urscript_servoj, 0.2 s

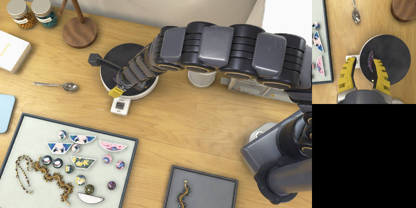R joints -29 15 -12 29 130 5 66, 379 268 86, 34 26 -90, 58 -82 -1, 37. Camera 59 346 865, 26 -16 -95, -53 -85 0
servoj([-0.5016, 0.2691, -0.2063, 0.5014, 2.2677, 0.0808, 1.1564])
rq_move(147)

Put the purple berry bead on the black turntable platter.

servoj([-0.6245, 0.2475, -0.2226, 0.5249, 2.2996, 0.0895, 1.1879])
rq_move(152)
